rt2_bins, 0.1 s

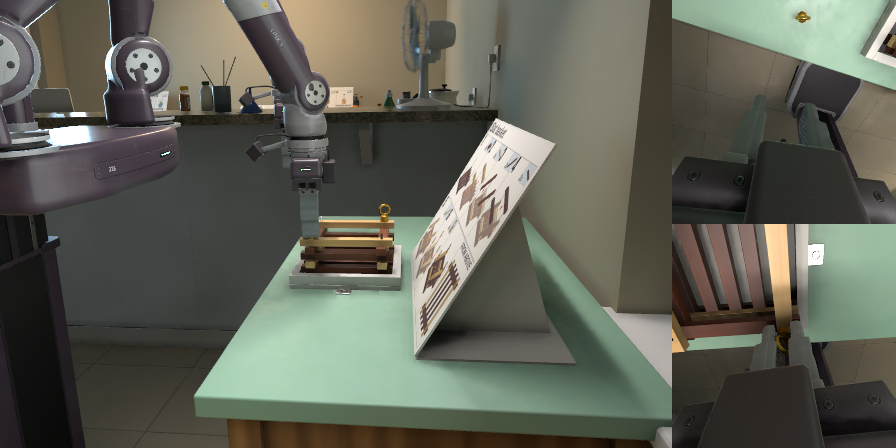R 390 86 97, 1 0 -100, 13 -99 0, 14. L 297 361 172, -1 -1 -100, 13 -99 0, 36. Base. Camera 565 -816 338, -14 96 -25, 99 14 -2

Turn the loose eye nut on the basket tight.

0 128 128 128 128 128 85 254 128 128 128 128 128 128 158 128 128 128
